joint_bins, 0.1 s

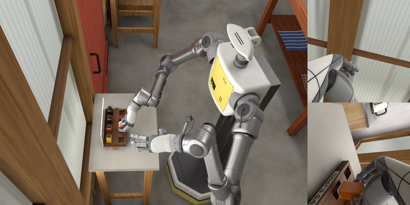R joints 25 30 -50 108 14 -50 -25, 639 -73 86, 65 -14 -75, 21 98 0, 26, tips 15 30 133, 25 73 135, 7 72 135, -12 47 60. L joints 47 61 9 125 79 -88 80, 586 281 610, 20 -73 -66, -98 -18 -9, 104, tips 9 10 133, 25 -112 135, 7 -113 135, -11 -113 131. Torso joints 910. Camera 755 815 1640, -18 -54 -82, -97 25 5

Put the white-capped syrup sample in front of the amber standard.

128 128 128 128 128 128 128 27 128 128 128 128 128 128 128 128 128 128 128 128 128 128 128 128 128 128 128 255 128 128 128 128 128 128 128 128 128 128 128 128 128
